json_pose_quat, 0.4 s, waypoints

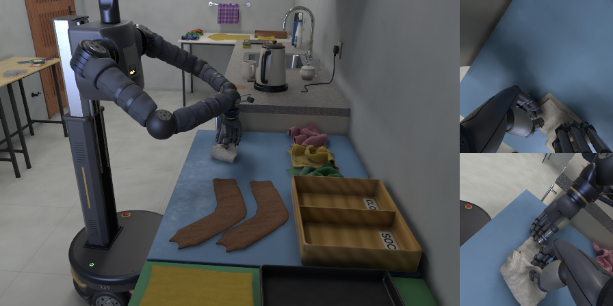R 497 -29 45, -1 -25 -97, -4 97 -25, 5, tips 16 39 123, 21 60 125, 4 59 125, -13 55 122, -27 56 109. L 479 50 28, -10 -85 -52, -10 -51 85, 5, tips 15 -37 125, 21 -56 125, 4 -57 125, -13 -58 122, -27 -59 110. Base. Camera 697 -1381 670, -12 89 -43, 99 15 2
{"right": {"position": [0.497, -0.029, 0.045], "rotation": [0.005, 0.020, -0.992, 0.124], "gripper": 0.005, "thumb": [0.016, 0.039, 0.123], "index": [0.021, 0.060, 0.125], "middle": [0.004, 0.059, 0.125], "ring": [-0.013, 0.055, 0.122], "little": [-0.027, 0.056, 0.109]}, "left": {"position": [0.479, 0.050, 0.028], "rotation": [0.490, 0.869, -0.066, -0.018], "gripper": 0.005, "thumb": [0.015, -0.037, 0.125], "index": [0.021, -0.056, 0.125], "middle": [0.004, -0.057, 0.125], "ring": [-0.013, -0.058, 0.122], "little": [-0.027, -0.059, 0.110]}, "base": [0.000, 0.000, 0.000]}

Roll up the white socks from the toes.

{"right": {"position": [0.498, -0.042, 0.045], "rotation": [-0.002, 0.018, -0.979, 0.202], "gripper": 0.000, "thumb": [0.017, 0.051, 0.119], "index": [0.020, 0.051, 0.122], "middle": [0.005, 0.055, 0.123]}, "left": {"position": [0.479, 0.050, 0.026], "rotation": [0.491, 0.868, -0.066, -0.019], "gripper": 0.007, "thumb": [0.015, -0.036, 0.125], "middle": [0.003, -0.063, 0.128]}}
